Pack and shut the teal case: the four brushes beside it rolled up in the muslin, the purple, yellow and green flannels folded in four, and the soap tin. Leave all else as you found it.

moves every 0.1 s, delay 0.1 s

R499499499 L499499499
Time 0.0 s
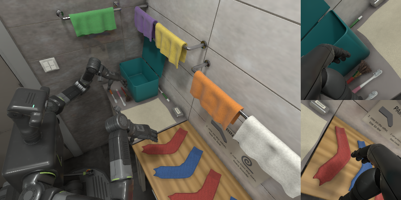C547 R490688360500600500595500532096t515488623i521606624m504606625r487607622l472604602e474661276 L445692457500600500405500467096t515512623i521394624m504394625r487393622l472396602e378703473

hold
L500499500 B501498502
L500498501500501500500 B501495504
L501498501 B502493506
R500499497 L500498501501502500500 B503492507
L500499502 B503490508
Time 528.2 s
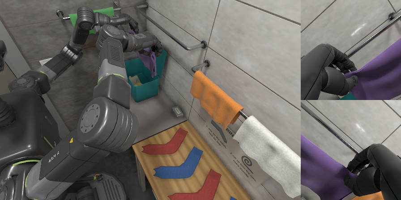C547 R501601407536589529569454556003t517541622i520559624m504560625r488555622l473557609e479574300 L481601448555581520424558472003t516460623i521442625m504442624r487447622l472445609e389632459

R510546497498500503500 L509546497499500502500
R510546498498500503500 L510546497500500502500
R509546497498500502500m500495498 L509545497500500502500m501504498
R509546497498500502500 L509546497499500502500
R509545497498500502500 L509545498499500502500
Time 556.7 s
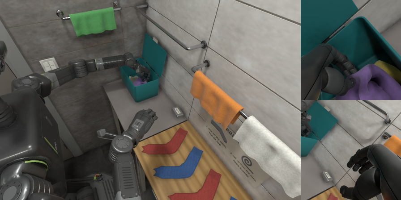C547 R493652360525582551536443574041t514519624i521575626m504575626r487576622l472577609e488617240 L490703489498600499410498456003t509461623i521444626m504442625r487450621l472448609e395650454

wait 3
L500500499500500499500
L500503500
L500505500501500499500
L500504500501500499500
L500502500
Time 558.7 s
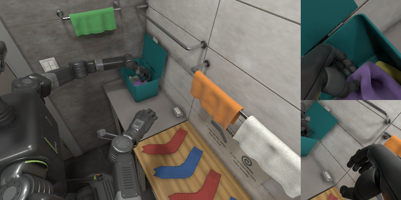C547 R493652360525582551536443574041t514519624i521575626m504575626r487576622l472577609e488617240 L490705490500600500411500455018t517470625i521437625m504437625r487438621l473436609e394651454

Lt498502500i500497500m500496500l500496500
L499496499t498502500i500497500m500496500r500496500l500496500
L499492499
L499487499500500501500
L499483500499500502500
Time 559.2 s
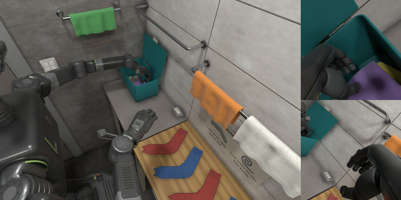C547 R493652360525582551536443574041t514519624i521575626m504575626r487576622l472577609e488617240 L490703490500600500411500455027t515474624i521433625m504432625r487432621l472430609e394650454

L498479501499500503500
L494478501498500504500e502486503
L488477502497500505500
L482477504496500507500
L477478504495500509500
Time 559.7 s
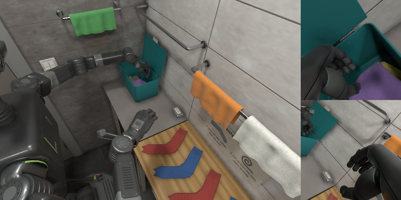C547 R493652360525582551536443574041t514519624i521575626m504575626r487576622l472577609e488617240 L487693491494600497411493455027t515474624i521432625m504432625r487431621l472429609e394644456

L475480505495500510500
L476483505495500510500
L480487504496500508500
L487492502498500505500
hold
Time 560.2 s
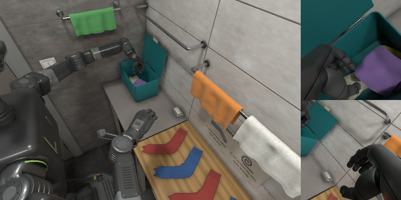C547 R493652360525582551536443574041t514519624i521575626m504575626r487576622l472577609e488617240 L475685493479597489413476456027t515474624i521432625m504432625r487431621l472429609e393639457

hold
L499499499
hold
L499497498t500501500i500498500m500499500r500499500l500499500
L499491493501500498500
L501483487503499495500t500503500i500497500m500497500r500497500l500497500
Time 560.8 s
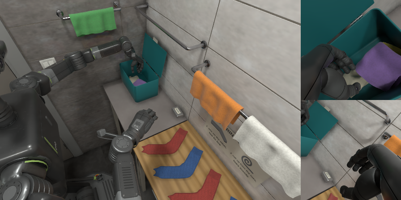C547 R493652360525582551536443574041t514519624i521575626m504575626r487576622l472577609e488617240 L475684493478597489413476456029t515475624i521431625m504431625r487431621l473429609e392639457

L502472478505498491500t500504500i500497500m500497500r501497500l500497500
L503464472506498489500t500503500
L503460469506498488500t500505500i500496500m500496500r500496500l500496500
L503460469506498488500
L503460469506497488500e484490504
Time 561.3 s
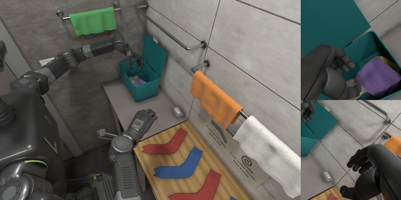C547 R493652360525582551536443574041t514519624i521575626m504575626r487576622l472577609e488617240 L477667480497600499412497452040t515481624i521426625m504426625r487425621l473423609e381637460

L502460469506496489500t500501500
L501460468506495489500
L501460468507495489500
L501461468507495490500
L500461468507495490500
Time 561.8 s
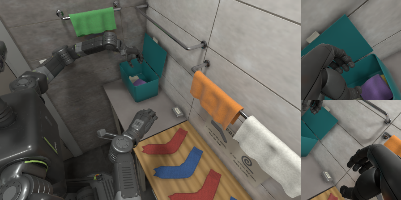C547 R493652360525582551536443574041t514519624i521575626m504575626r487576622l472577609e488617240 L478648465516598511418520446041t515482624i521425625m504425625r487425621l473423609e378633461

L498461469507495490500
L495462471507495490500
L490461474508495489500
L486462477509494489500
L483462478510493489500e504488500
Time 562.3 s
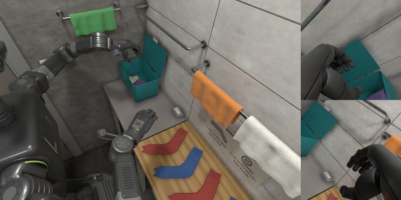C547 R493652360525582551536443574041t514519624i521575626m504575626r487576622l472577609e488617240 L476628452532591527429542443041t515482624i521425625m504425625r487425621l473423609e381629461

L484463479509493490500e508485499
L487470482507495492500
L491478487505496494500
L495487493
hold
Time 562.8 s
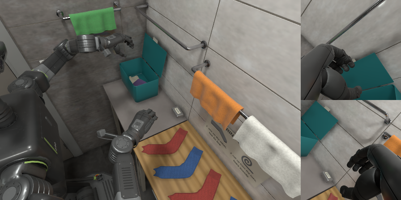C547 R493652360525582551536443574041t514519624i521575626m504575626r487576622l472577609e488617240 L470615445541582539441557443041t515482624i521425625m504425625r487425621l473423609e384624461

L499499500500500500500
hold
hold
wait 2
R499499499500500501500
R499499499501500502500
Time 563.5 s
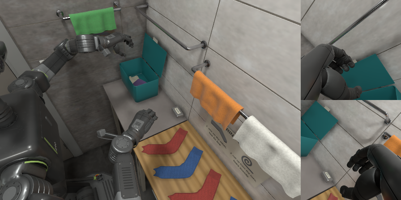C547 R493652360525582551536443574041t514519624i521575626m504575626r487576622l472577609e488617240 L470615445541582539441557443041t515482624i521425625m504425625r487425621l473423609e384624461

R499499499501501504500
R498500499501501506500
R497499499501501508500
R496499498502502511500
R496498498503502514500
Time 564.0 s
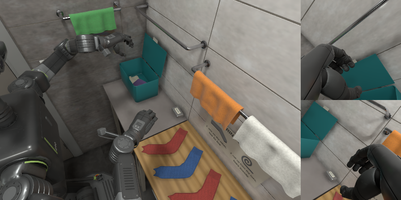C547 R492652360516584553544446572041t514519624i521575626m504575626r487576622l472577609e488617239 L470615445541582539441557443041t515482624i521425625m504425625r487425621l473423609e384624461

R495498498503503516500
R494496498504503518500
R494494498505504520500
R493493498505504522500
R493491498506504524500
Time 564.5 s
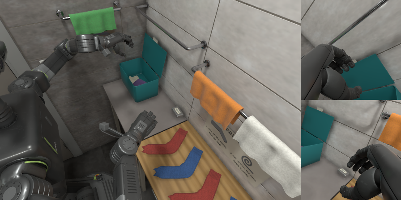C547 R488651359492580559564459565041t514519624i521575626m504575626r487576622l472578609e486617237 L470615445541582539441557443041t515482624i521425625m504425625r487425621l473423609e384624461

R492488498507504526500
R493486498508505529500
R493482498508506531500
R494478498509506532500
R495474498510507534500
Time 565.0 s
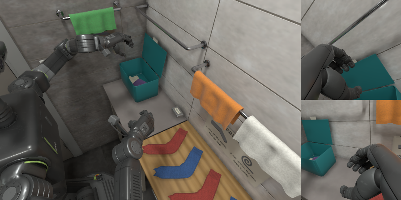C547 R484642359461559571583489554041t515519624i521575626m504575626r487576622l472578609e484618233 L470615445541582539441557443041t515482624i521425625m504425625r487425621l473423609e384624461

R497471497512507536500
R499468496513507537500
R503464495514507539500
R506461494515507540500
R509458492516507541500
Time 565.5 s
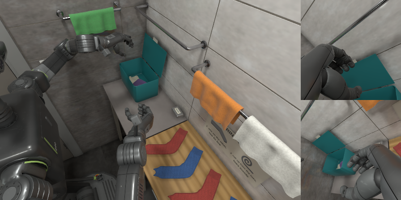C547 R484624358448508585582534546041t515519624i521575626m504575626r487576622l472578609e480619228 L470615445541582539441557443041t515482624i521425625m504425625r487425621l473423609e384624461

R513456490517507542500
R517454487518507543500
R521454484519507544500e491500491
R525454480520506545500e490499490
R528456477521505545500e490501489
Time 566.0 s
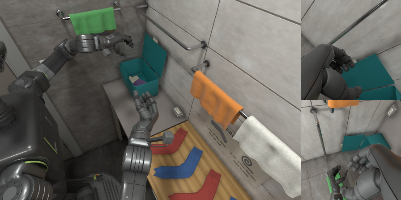C547 R495599350477449583546569556041t515519624i521575626m504575626r487576622l472578609e476620223 L470615445541582539441557443041t515482624i521425625m504425625r487425621l473423609e384624461

R531459473522505545500e489500490
R534463470523504545500
R535466467525504545500
R536471464526503546500
R535475462526502545500
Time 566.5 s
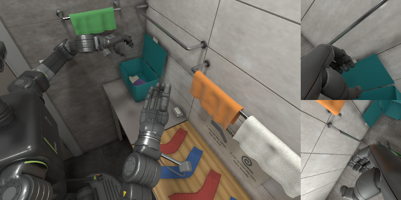C547 R515580334536424554498557582041t515519624i521575626m504575626r487576622l472578609e470620218 L470615445541582539441557443041t515482624i521425625m504425625r487425621l473423609e384624461

R535480460527502544500
R532485460528501544500
R529492461528500543500
R527496461528500542500
R523500463528499541500
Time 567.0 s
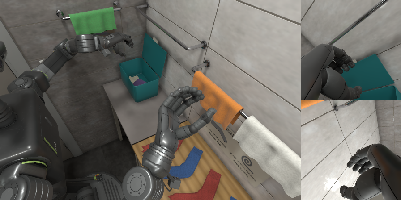C547 R533575312586455521475499597041t515519624i521575626m504575626r487576622l472578609e464621213 L470615445541582539441557443041t515482624i521425625m504425625r487425621l473423609e384624461

R518503466529499540500
R514505468529498539500
R510507472528498537500
R505508474528497536500
R501509478528497535500
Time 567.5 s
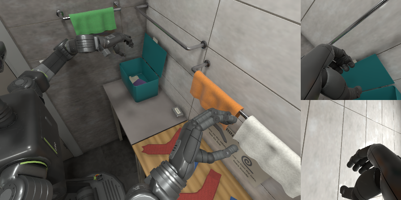C547 R540580296598511516494440580041t515519624i521575626m504575626r487576622l472578609e458622209 L470615445541582539441557443041t515482624i521425625m504425625r487425621l473423609e384624461

R498509481527496534500
R495509484525496532500
R492507486523496531500
R490506487521497529500
R490506487517497526500e489500495 Le500500501
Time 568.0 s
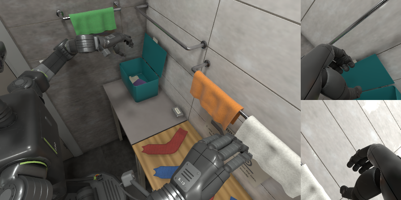C547 R537586288578550536531418548041t515519624i521575626m504575626r487576622l472578609e453624206 L470614445541582539441557443041t515482624i521425625m504425625r487425621l473423609e384624461

R489506486513498522500e488499495 Le500500501
R489507486507498519500
R488508485502497516500
R487507485499496514500
R486506486496496511500
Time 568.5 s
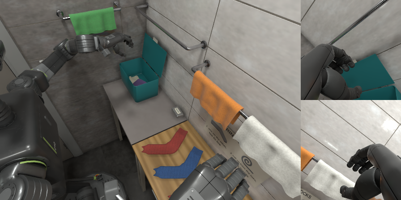C547 R530591280557568546554427541041t515519624i521575626m504575626r487576622l472578609e448625204 L470615445541582539441557443041t515482624i521425625m504425625r487425621l473423609e384624461

R485505487494495509500
R485504489494494507500
R485503490494493505500
R485503492494493504500
R486502493495493503500
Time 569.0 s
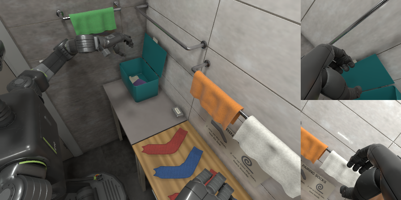C547 R522594274544578544557438553041t515519624i521575626m504575626r487576622l472578609e446625203 L470614445541582539441557443041t515482624i521425625m504425625r487425621l473423609e384624461

R487501494496494502500
R489500496497495502500
R491499497497495501500
R493499499498496501500
R496499500
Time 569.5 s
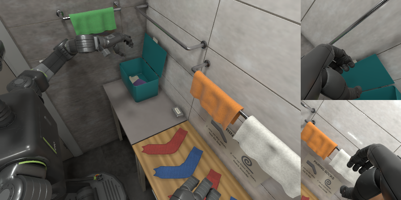C547 R517595272538582544554442562041t515519624i521575626m504575626r487576622l472578609e445626203 L470614445541582539441557443041t515482624i521425625m504425625r487425621l473423609e384624461

hold
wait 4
R501500502
hold
hold
hold
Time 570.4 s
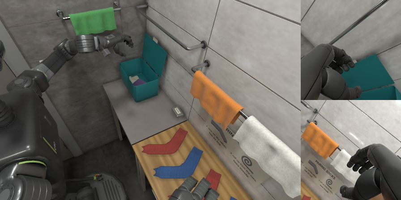C547 R517595272537582544554442562041t515519624i521575626m504575626r487576622l472578609e445626203 L470614445541582539441557443041t515482624i521425625m504425625r487425621l473423609e384624461

hold
L501500502 B499500500
L503500503 B496500500
L506500504 B494500500
L507499504 B491500500
L508499505 B489500500
L510499506 B487500500
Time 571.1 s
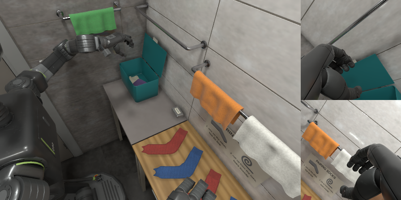C547 R515595271537582544554443562041t515519624i521575626m504575626r487576622l472578609e442626201 L471615445541582539441557443041t515482624i521425625m504425625r487425621l473423609e382624459

L512499507 B486500500
L513500508 B485500500
L513500508 B486500500
L513500508 B486500500
L513499508 B487500500
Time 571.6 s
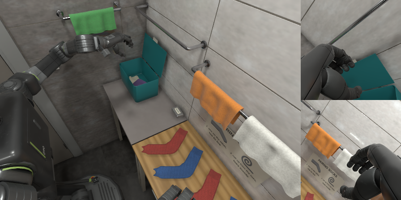C547 R507595267538582544554442562041t515519624i521575626m504575626r487576622l472578609e435626198 L470615445541582539441557443041t515482624i521425625m504425625r487425621l473423609e379625454

L512500507 B488500500
L509500506 B490500499
L508500505 B492500499
L505500504 B495500500
L503500503
